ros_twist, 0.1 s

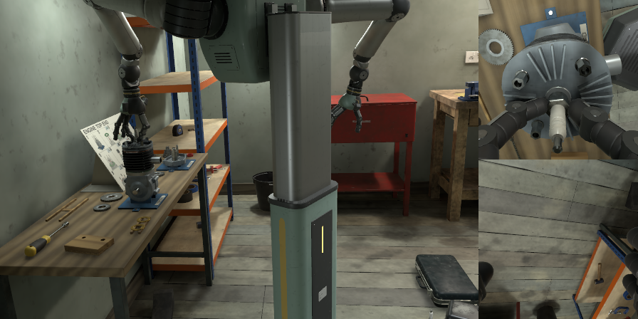R 94 -634 202, 26 5 -96, 62 76 21, 117, tips 0 -68 145, 23 67 147, 0 67 147, -23 67 147. L 554 81 259, 1 0 -100, -95 -30 -1, 16, tips 0 17 144, 23 -77 145, 0 -16 146, -23 -78 145. Base. Camera -784 1034 596, 64 -72 -27, -76 -65 -5

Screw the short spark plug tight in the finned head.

right_twist: {linear: {x: -0.001, y: -0.003, z: -0.002}, angular: {x: 0.00, y: 0.00, z: 0.00}}
right_gripper: {position: 0.118}
right_thumb: {thumb_x: 0.000, thumb_y: 0.000, thumb_z: 0.000}
right_index: {index_x: 0.000, index_y: 0.000, index_z: 0.000}
right_middle: {middle_x: 0.000, middle_y: 0.000, middle_z: 0.000}
right_ring: {ring_x: 0.000, ring_y: 0.000, ring_z: 0.000}
left_twist: {linear: {x: -0.004, y: 0.011, z: 0.000}, angular: {x: -0.02, y: 0.03, z: -0.08}}
left_gripper: {position: 0.001}
left_thumb: {thumb_x: 0.000, thumb_y: 0.000, thumb_z: 0.000}
left_index: {index_x: 0.000, index_y: 0.000, index_z: 0.000}
left_middle: {middle_x: 0.000, middle_y: 0.000, middle_z: 0.000}
left_ring: {ring_x: 0.000, ring_y: 0.000, ring_z: 0.000}
cmd_vel: {linear: {x: 0.000, y: 0.000}, angular: {z: 0.00}}
